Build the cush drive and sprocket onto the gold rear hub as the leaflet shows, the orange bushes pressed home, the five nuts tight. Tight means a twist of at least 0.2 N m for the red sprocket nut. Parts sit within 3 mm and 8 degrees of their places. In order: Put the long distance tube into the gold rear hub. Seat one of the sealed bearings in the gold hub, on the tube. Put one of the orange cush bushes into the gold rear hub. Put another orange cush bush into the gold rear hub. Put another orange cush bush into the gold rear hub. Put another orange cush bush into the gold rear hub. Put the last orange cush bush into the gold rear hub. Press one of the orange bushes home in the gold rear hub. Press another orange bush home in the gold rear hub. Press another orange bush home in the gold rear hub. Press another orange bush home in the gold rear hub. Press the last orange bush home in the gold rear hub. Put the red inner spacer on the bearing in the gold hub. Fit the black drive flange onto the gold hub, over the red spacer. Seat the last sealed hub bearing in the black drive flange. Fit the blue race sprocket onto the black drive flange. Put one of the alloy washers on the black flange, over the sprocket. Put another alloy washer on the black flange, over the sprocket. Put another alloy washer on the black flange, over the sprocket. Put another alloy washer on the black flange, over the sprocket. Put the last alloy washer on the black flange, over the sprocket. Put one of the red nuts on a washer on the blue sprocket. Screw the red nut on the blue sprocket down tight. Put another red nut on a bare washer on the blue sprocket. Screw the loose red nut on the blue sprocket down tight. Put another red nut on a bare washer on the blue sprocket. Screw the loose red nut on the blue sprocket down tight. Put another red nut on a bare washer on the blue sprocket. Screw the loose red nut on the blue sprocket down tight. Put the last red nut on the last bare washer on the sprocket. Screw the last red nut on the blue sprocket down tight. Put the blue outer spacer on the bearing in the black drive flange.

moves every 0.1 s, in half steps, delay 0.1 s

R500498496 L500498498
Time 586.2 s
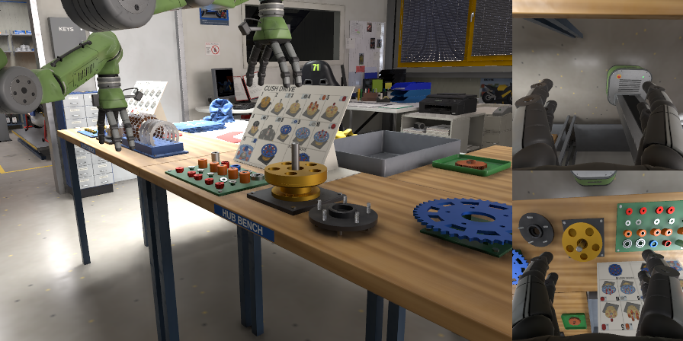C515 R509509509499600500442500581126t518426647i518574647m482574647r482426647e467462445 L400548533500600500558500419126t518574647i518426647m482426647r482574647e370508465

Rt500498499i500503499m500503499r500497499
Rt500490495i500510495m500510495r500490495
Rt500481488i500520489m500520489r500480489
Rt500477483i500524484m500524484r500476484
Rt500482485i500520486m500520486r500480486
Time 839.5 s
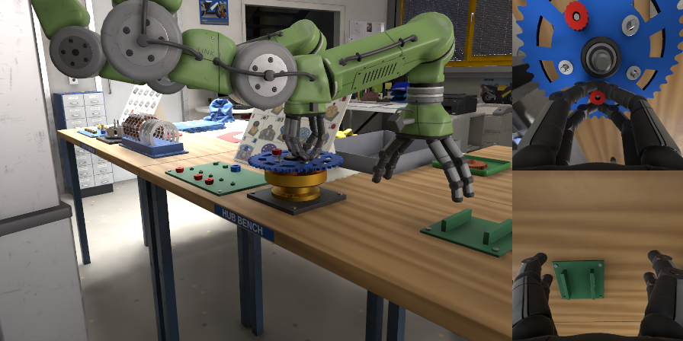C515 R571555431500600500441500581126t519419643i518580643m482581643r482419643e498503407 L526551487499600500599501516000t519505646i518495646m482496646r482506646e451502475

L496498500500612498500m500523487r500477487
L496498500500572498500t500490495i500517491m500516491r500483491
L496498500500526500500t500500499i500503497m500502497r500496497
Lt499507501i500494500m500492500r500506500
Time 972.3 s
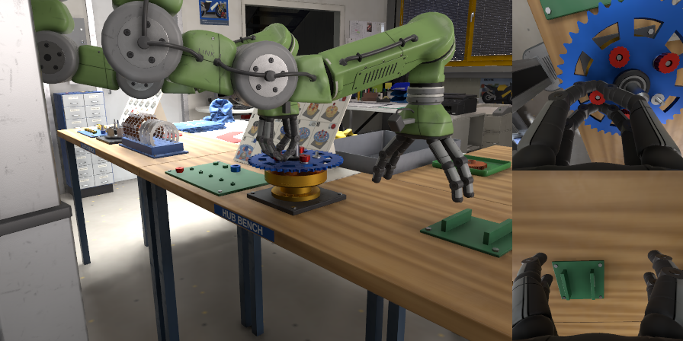C515 R571555431500600500441500581126t519419643i518580643m482581643r482419643e498503407 L510552492499600500598501520000t519503645i518494646m482498645r482505646e436504475

L498498500500608498500t500472480i500542466m500539467r500458466
L496498500500568500500t500474482i500541467m500539468r500459467
L498498500500526500500t499475483i500540469m500538470r500460469
Lt499477485i500539472m500536473r500461471
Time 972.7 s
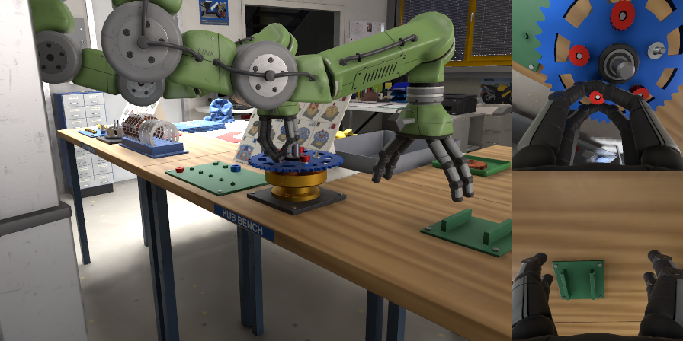C515 R571555431500600500441500580126t519419643i518580643m482581643r482419643e498503407 L510552492500600500591500459000t519501644i518494646m482498645r482506646e437506475

hold
Li500539472m500536473r500461472
Lt500484490i500530480m500527482r500470480
Lt500499498i500511493m500507495r500489493
Lt500510502i500496500m500491501r500504500
Lt499510502i500494500m500490501r500506500
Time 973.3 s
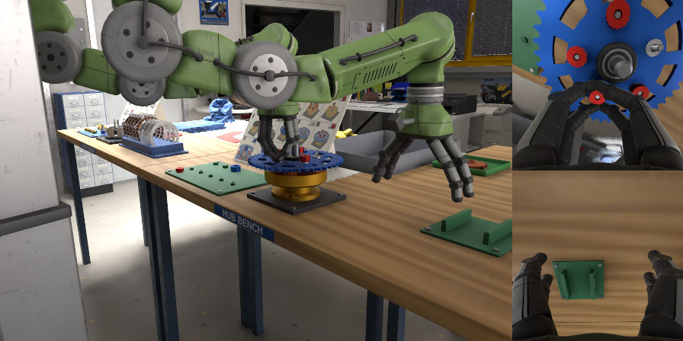C515 R571555431500600500441500580126t519419643i518580643m482581643r482419643e498503407 L510552492500600500591500459000t519504645i518493646m482497645r482507646e437506475

L496498500
Lm500494501
Lt500505501m500498500
L498496500500498500500t500505501m500499500
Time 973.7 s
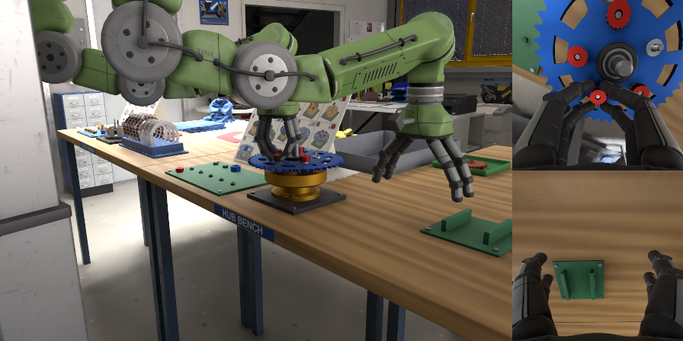C515 R571555431500600500441500580126t519419643i518580643m482581643r482419643e498503407 L510552492500600500591500459007t518510646i518487646m482487646r482513647e437506475

L498480500500490500500t500505502
L498464498500476500500t500508502i500497500m500497500r500503500
L496458498500446500500t500509500i500491500m500491500r500509500
L494458498500418500500i500490500m500490500r500509500
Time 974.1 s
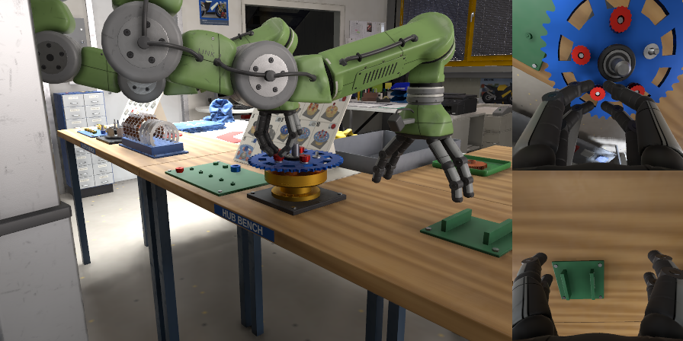C515 R571555431500600500441500581126t519419643i518580643m482581643r482419643e498503407 L511547492500600501596500472015t518517647i518486646m482486646r482514647e437502475

L494468498500402500500r500507500
L494476498500394500500
L496480498500390500500
L496480498500390500500r500501500
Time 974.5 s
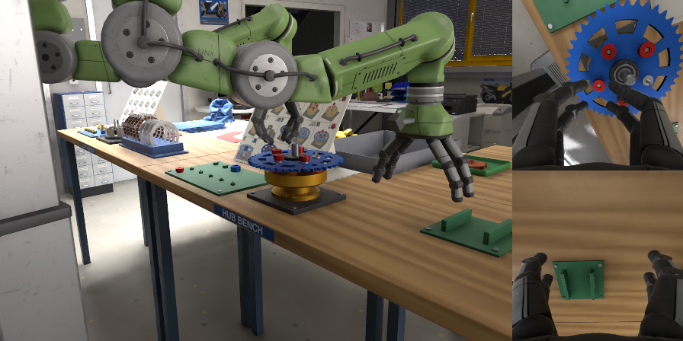C515 R571555431500600500441500580126t519419643i518580643m482581643r482419643e498503407 L510540491500600501590500544030t518523647i518477646m482477646r482522647e436494475

L496480498500390500500
L494480498500390500500e500478500
L494480498500390500500e502490502
L494484498500392500500e502494502
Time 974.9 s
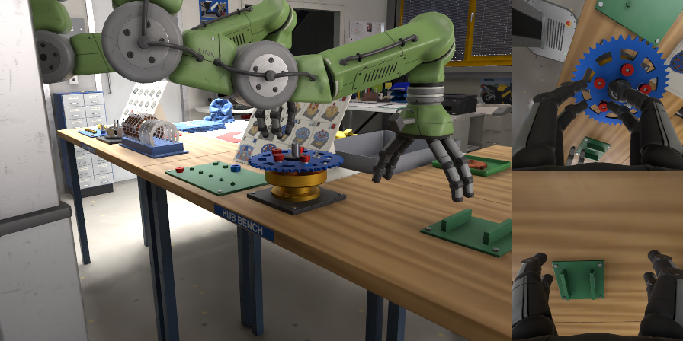C515 R571555431500600500441500580126t519419643i518580643m482581643r482419643e498503407 L509536491499600501529500596030t518523647i518477646m482477646r482523647e436489475

L496490498500390500500e502498502
L496496498500390500500e502502502
L496502498500390500500
L494506498500390500500
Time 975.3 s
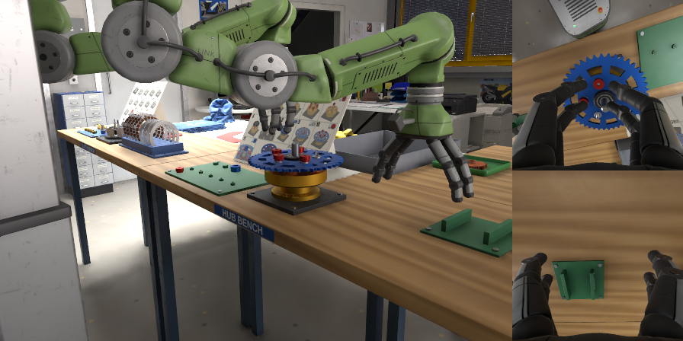C515 R571555431500600500441500580126t519419643i518580643m482581643r482419643e498503407 L509535490499600500450500586030t518523647i518477646m482477646r482523647e436489474

L494512498500390500500
L494512498500390498500
L494514498500392498500
L494514498500392500500
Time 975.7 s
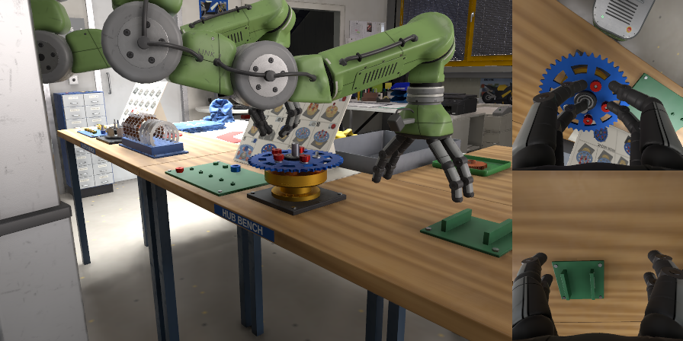C515 R571555431500600500441500580126t519419643i518580643m482581643r482419643e498503407 L509537490500600500402500522030t518523647i518477646m482477646r482523647e433485474

L496514498500390500500
L496512498500390498500
L494514498500390498500
L494514498500390500500
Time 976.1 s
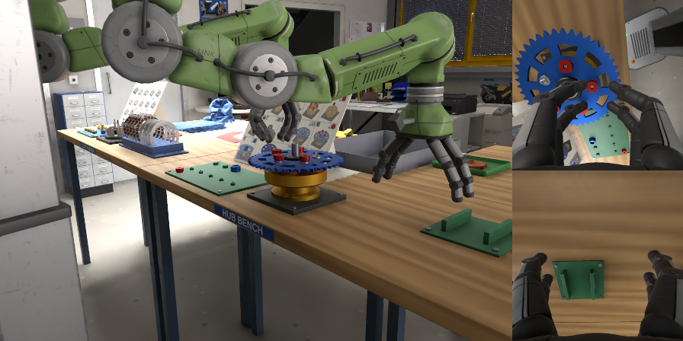C515 R571555431500600500441500580126t519419643i518580643m482581643r482419643e498503407 L508541490500600500418500443030t518523647i518477646m482477646r482523647e432486474

L494514498500390500500
L496512498500392500500
L496512498500392500500
L496514498500392500500
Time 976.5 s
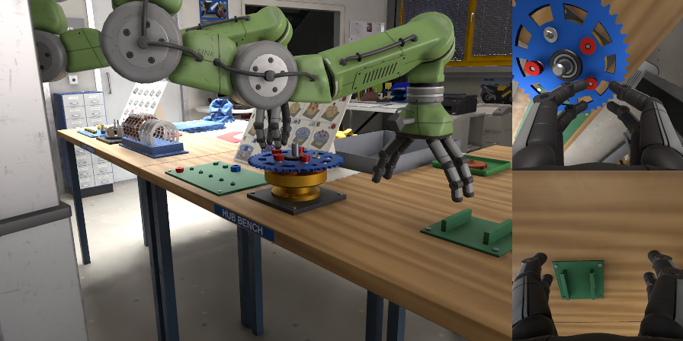C515 R571555431500600500441500580126t519419643i518580643m482581643r482419643e498503407 L508544489500600500485500401030t518523647i518477646m482477646r482523647e432486474

L494514498500394500500
L494512498502402498500
L494508498502426500500
L496504498500452500500
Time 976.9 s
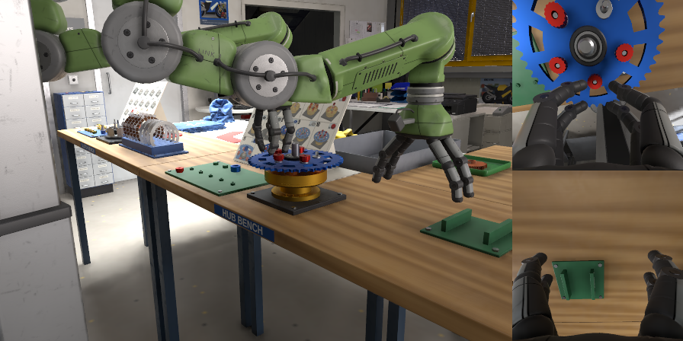C515 R571555431500600500441500580126t519419643i518580643m482581643r482419643e498503407 L507547489500600501556500417030t518523647i518477646m482477646r482523647e431487473

L498502500500474498500
hold
hold
hold
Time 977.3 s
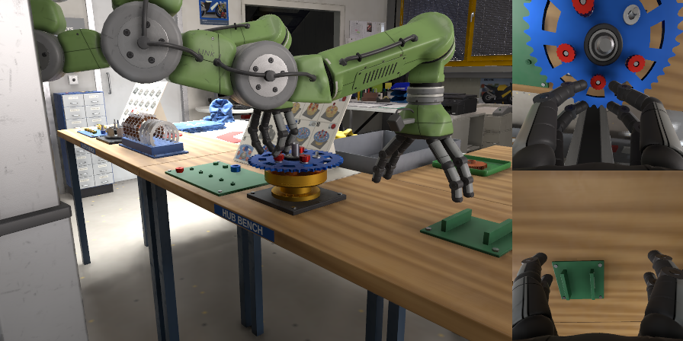C515 R571555431500600500441500580126t519419643i518580643m482581643r482419643e498503407 L507547489501600501569500428030t518523647i518477646m482477646r482523647e431487473

L496508498
L496516498t500497500i500503500m500502500r500497500
L496512500t500495500i500505500m500504500r500495500
L498504500m500504500r500495500
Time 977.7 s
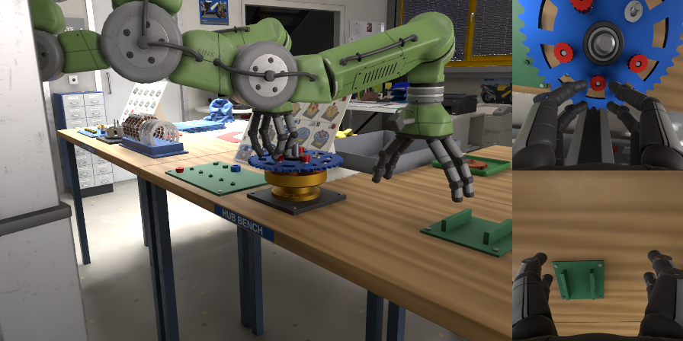C515 R571555431500600500441500580126t519419643i518580643m482581643r482419643e498503407 L507550489501600501569500427026t518521647i518479647m482478646r482521647e431488473

Lt500495500i500505500m500504500r500495500
Lt501500500i500505500m500504500r500495500
Lt500501500i500500499m500504500r500495500
Lm500504501r500495500
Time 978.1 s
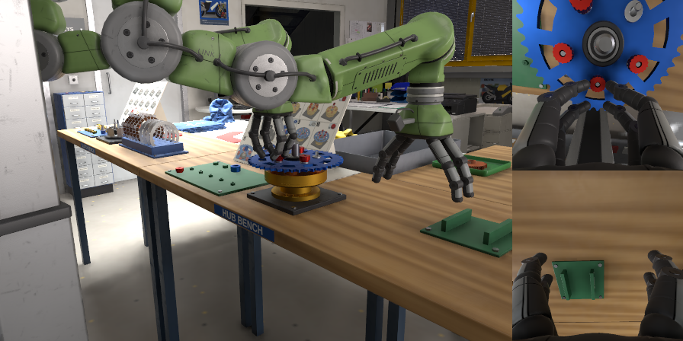C515 R571555431500600500441500580126t519419643i518580643m482581643r482419643e498503407 L507550489501600501569500427022t519519647i518481647m482483646r482515647e431488473

Li500499500m500504501r500495500
Lm500505500r500495500
Lm500506500r500495500
Lm500506500r500494500
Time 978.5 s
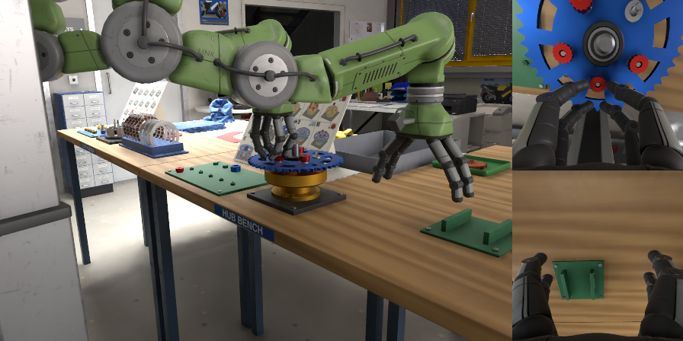C515 R571555431500600500441500580126t519419643i518580643m482581643r482419643e498503407 L507550489501600501569500427024t518520647i518480647m482488647r482510647e431488473

Lm500506500r500494500
Lm500506500
Lt500484494i500523491m500521489r500480489
Lt500469484i500542475m500539470r500462470
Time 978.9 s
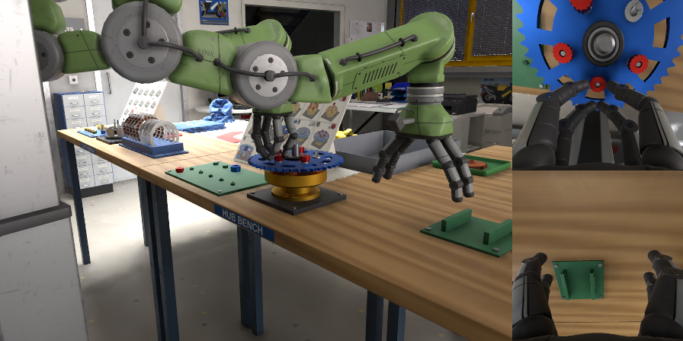C515 R571555431500600500441500580126t519419643i518580643m482581643r482419643e498503407 L507550489501600501569500427020t518518646i518482647m482493647r482505647e431488473

Lt500460474i500552458m500548452r500452452
Lt500469480i500545466m500545459r500455458
Lt500468479i500546465m500545459r500455458
Lt500468478i500546463m500546457r500454457
Li500547462m500546456r500454455
hold
L496504498498502502500
L496508500498510502500
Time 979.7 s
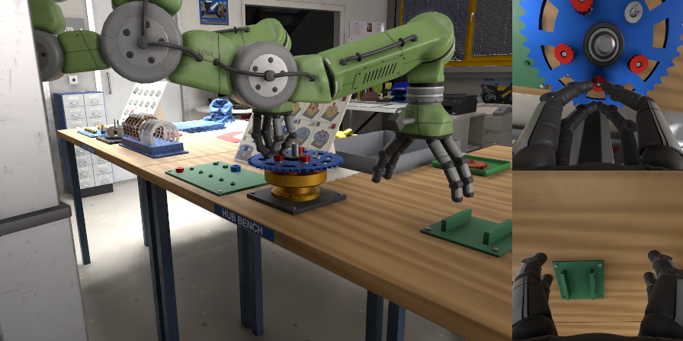C515 R571555431500600500441500580126t519419643i518580643m482581643r482419643e498503407 L507549489501600501569500427010t518512644i518486645m482495645r482504645e431488473

L494514502500522500500
L492516504500546500500
L490516508498570502500
L492514512498588502500
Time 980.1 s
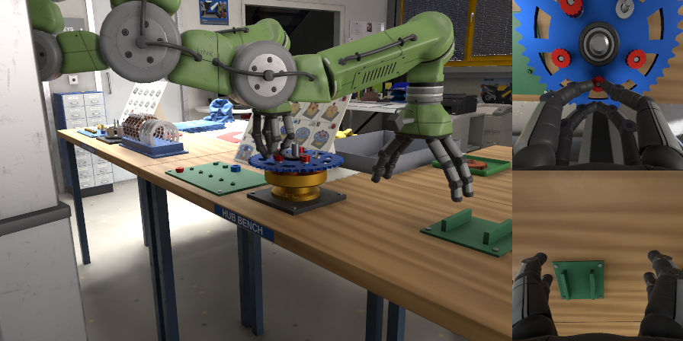C515 R571555430500600500441500581126t519419643i518580643m482581643r482419643e498503407 L507550490501600501549501413010t519512644i518486645m482495645r482504645e430489473

L492514514498598502500
L496514514498596504500
L498514512500588504500
L498516510500576502500
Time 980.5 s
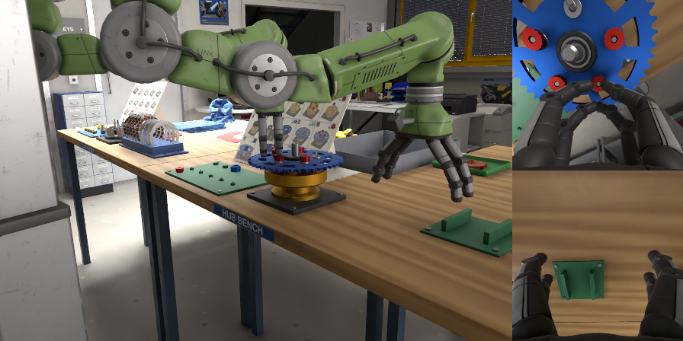C515 R571555431500600500441500580126t519419643i518580643m482581643r482419643e498503407 L506549493502600500484500401010t520512644i518486645m482495645r482504645e431492475

L496516508500562502500
L494516504500538504500
hold
hold
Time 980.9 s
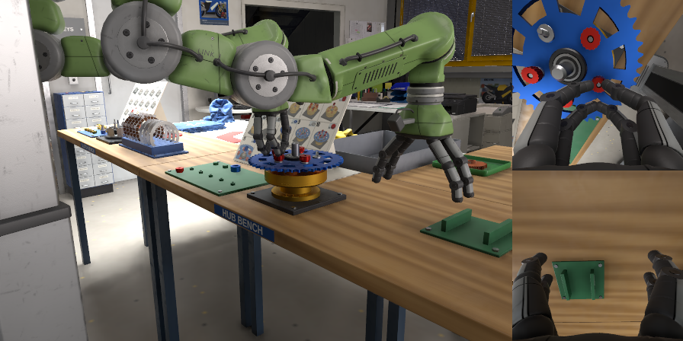C515 R571555430500600500441500581126t519419643i518580643m482581643r482419643e498503407 L507549494502600500451501413010t520513644i518487644m482495645r482504645e431493475

L492516500500504504500
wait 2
Lt498467478i500546464m500546457r500454457
Lt498474485i500538475m500537471r500464471
Lt499490497i500517494m500512492r500489492
Lt499502502i500500502m500492501r500509501
Lt499504502i500497502m500489501r500512501
Lt498504502i500496502
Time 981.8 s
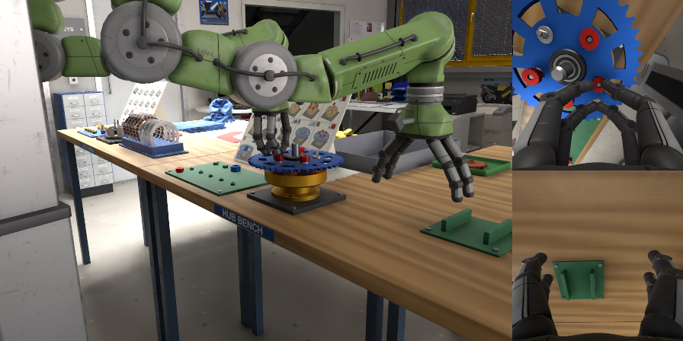C515 R571555430500600500441500580126t519419643i518580643m482581643r482419643e498503407 L507549494502600500450501413010t521513645i518487645m482492645r482507645e431493475

L492514500t498505502i500496502
L492496500t498505503i500495503
L490474502t498509503i500492503m500496500r500504500
L486450510500504502500t498514502i500487501m500491500r500509500
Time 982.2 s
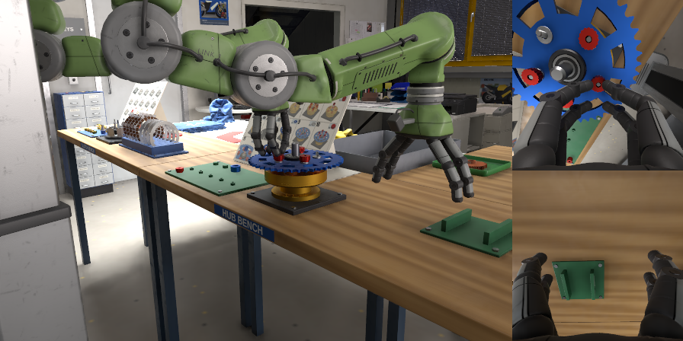C515 R571555431500600500441500580126t519419643i518580643m482581643r482419643e498503407 L506548494501600500449500414018t519517647i518483647m482484647r482516646e431492475

L476442522500508500500t500509499i500491499m500491500r500509500
L454462544500514500500t501504499i500495499
L437486565500522502500t501499499
L429500577500524502500
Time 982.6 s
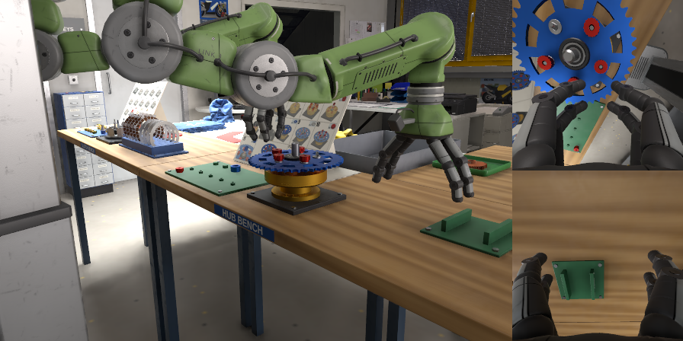C515 R571555431500600500441500580126t519419643i518580643m482581643r482419643e498503407 L500539501501600500442500418037t518527647i518474647m482475647r482525646e426490477

L427508579500524500500
L427512579500524500500
L427512577502526502500
L427512577502526502500
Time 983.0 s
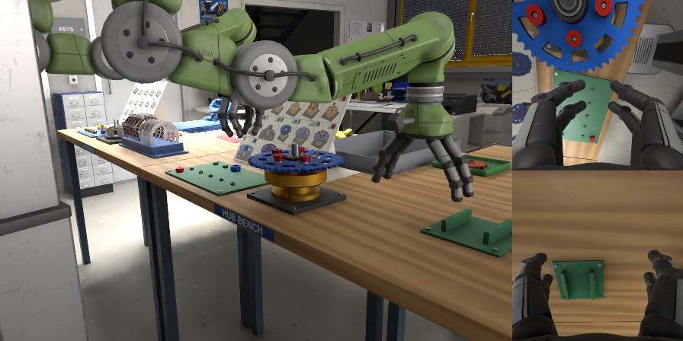C515 R571555431500600500441500580126t519419643i518580643m482581643r482419643e498503407 L485541519501600499428500430036t518526647i518474647m482475647r482525646e419494480

L429510575502524500500
L429510577500524500500
L427510577500524500500
L429512577502524502500
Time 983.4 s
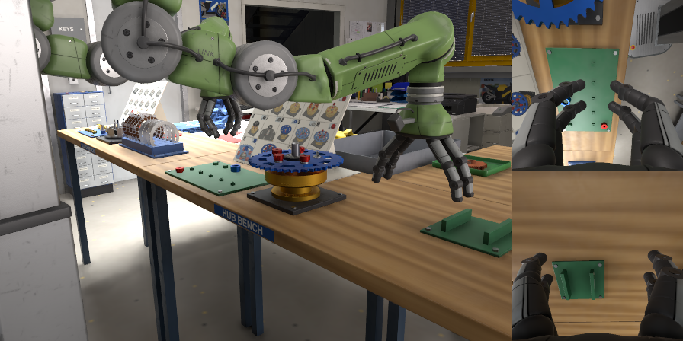C515 R571555431500600500441500581126t519419643i518580643m482581643r482419643e498503407 L470543536501600499416500445036t518526647i518474647m482475647r482525646e415497484

L429512577502524502500
L429510577502526500500
L429510575502526500500
L431516573502524500500
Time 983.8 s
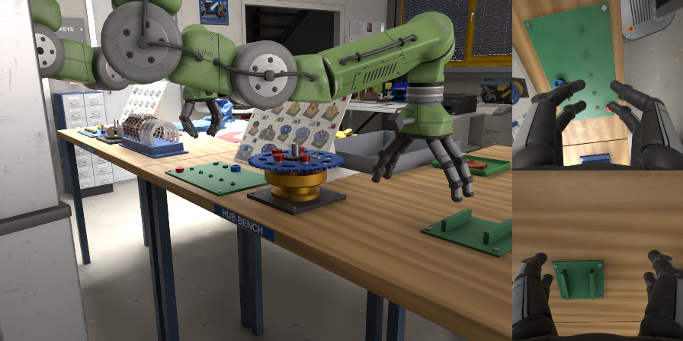C515 R571555431500600500441500580126t519419643i518580643m482581643r482419643e498503407 L454546552501600499408500462036t518526647i518474647m482475647r482525646e413500491

L435526571502522502500
L443540563502520502500
L450552552502516500500
L458562542502514500500
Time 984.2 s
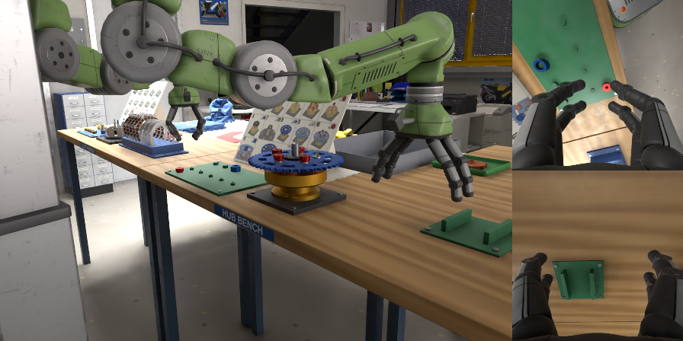C515 R571555431500600500441500580126t519419643i518580643m482581643r482419643e498503407 L441553567500600499403500477036t518526647i518474647m482475647r482525646e411504499

L468562534502512500500
L478550522502508500500
L486534514
L494518506502502500500
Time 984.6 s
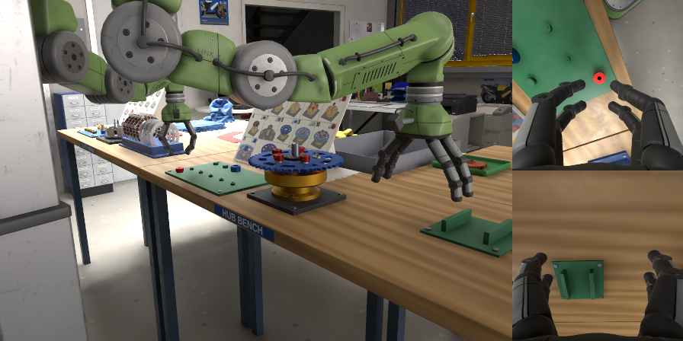C515 R571555431500600500441500580126t519419643i518580643m482581643r482419643e498503407 L435565574500600498401500484036t518526647i518474647m482475647r482525646e410508502

hold
hold
hold
hold
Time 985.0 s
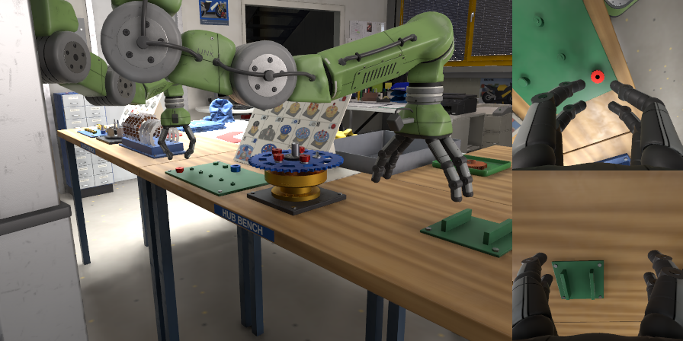C515 R571555431500600500441500580126t519419643i518580643m482581643r482419643e498503407 L435567575500600499401500485036t518526647i518474647m482475647r482525646e410509502

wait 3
Le502542502
Le502542502
Le502542502
L500500498
Le502542502
hold
L498498498
L498500498
L498510498
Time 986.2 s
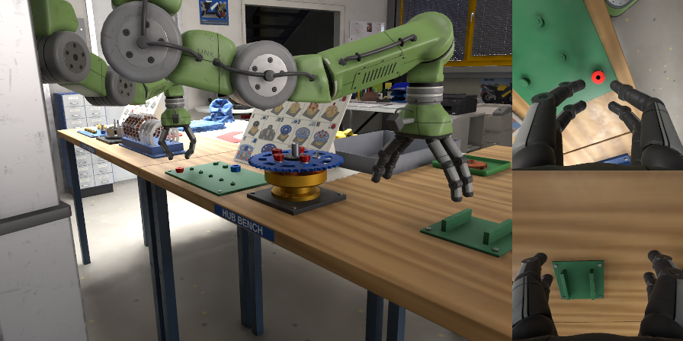C515 R571555431500600500441500580126t519419643i518580643m482581643r482419643e498503407 L435567575500600499401500485036t518526647i518474647m482475647r482525646e410509502

L498524498
L498534498
L500538498
L500530498
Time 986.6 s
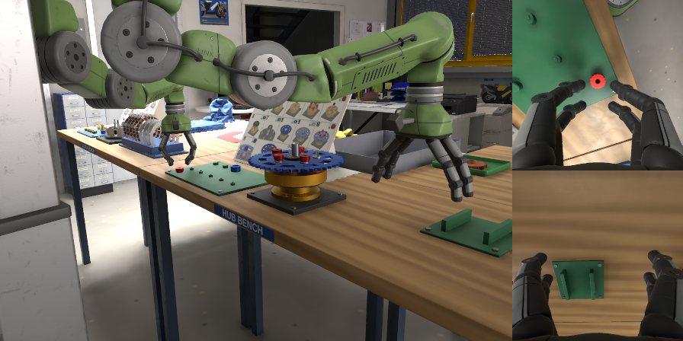C515 R571555431500600500441500580126t519419643i518580643m482581643r482419643e498503407 L435574574500600499401500485036t518526647i518474647m482475647r482525646e410511502

L500520498
hold
L498502498
hold
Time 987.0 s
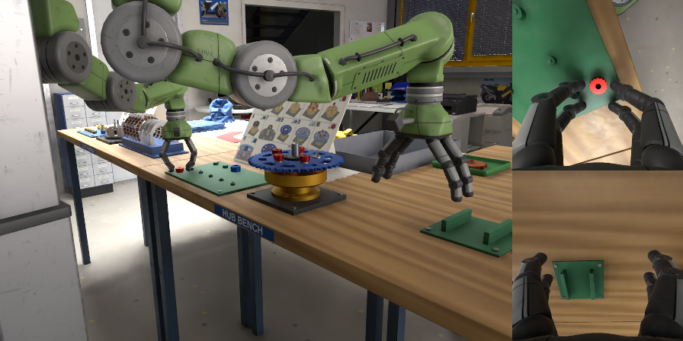C515 R571555431500600500441500580126t519419643i518580643m482581643r482419643e498503407 L435577574500600499401500485036t518526647i518474647m482475647r482525646e410512502

Lt500497500i500503500m500503500r500498500
Lt500495500i500506500m500505500r500495500
Lt500495500m500505500
Lt500495500i500506500m500505500r500495500
Lt500495500i500506500m500505500r500495500
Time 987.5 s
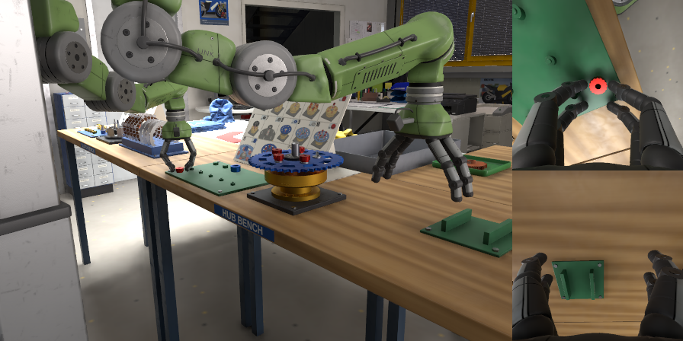C515 R571555431500600500441500580126t519419643i518580643m482581643r482419643e498503407 L435577574500600499401500485026t518521647i518479647m482479647r482521646e410512502

Lt500495500i500506500m500505500r500495500
Lt500500499i500501499m500505500r500495500
Lt500500499m500505500r500495500
Lm500505500r500495500
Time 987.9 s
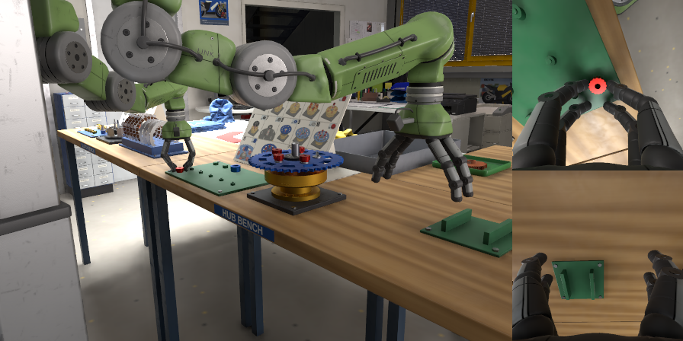C515 R571555431500600500441500580126t519419643i518580643m482581643r482419643e498503407 L435577574500600499401500485023t518519647i518480647m482484647r482516646e410512502

Lm500505500r500495500
Lm500505500r500495500
Lm500505500r500495500
Lm500505500r500495500
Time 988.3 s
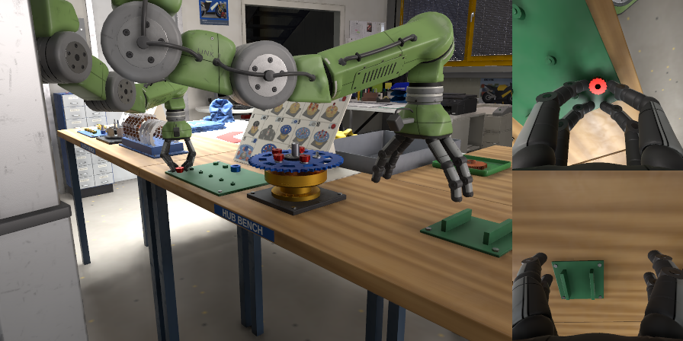C515 R571555431500600500441500580126t519419643i518580643m482581643r482419643e498503407 L435577574500600499401500485024t518520647i518480647m482490647r482510647e410512502

Lm500505500r500495500
Lt500498499i500503499m500503499r500498499
Lt500493498i500510497m500508496r500492496
Lt500489496i500516494m500514492r500486492
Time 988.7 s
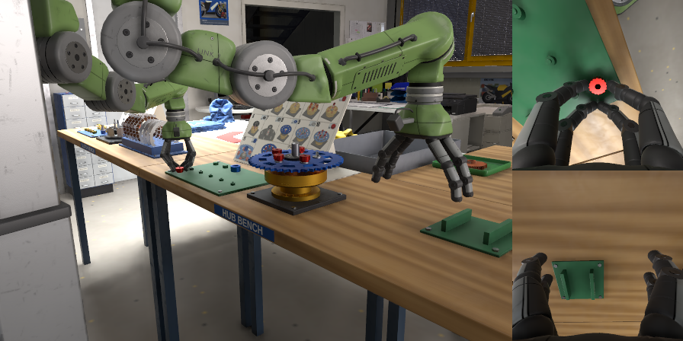C515 R571555431500600500441500580126t519419643i518580643m482581643r482419643e498503407 L435577574500600499401500485022t518519646i518481646m482494647r482507646e410512502

Lt500488496i500517494m500515492r500485492
Lm500515492
hold
hold
L504480494500502500500
